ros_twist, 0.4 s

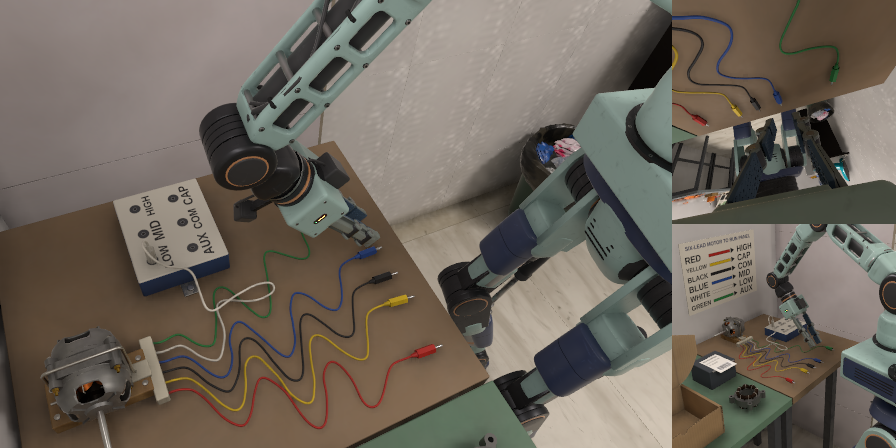R 432 -60 88, -61 -13 -78, 19 -98 2, 30. Base. Camera 641 377 705, -22 -57 -79, -96 25 10

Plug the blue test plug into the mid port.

twist: {linear: {x: -0.023, y: 0.003, z: -0.073}, angular: {x: 0.00, y: 0.22, z: 0.03}}
gripper: {position: 0.030}
cmd_vel: {linear: {x: 0.000, y: 0.000}, angular: {z: 0.000}}
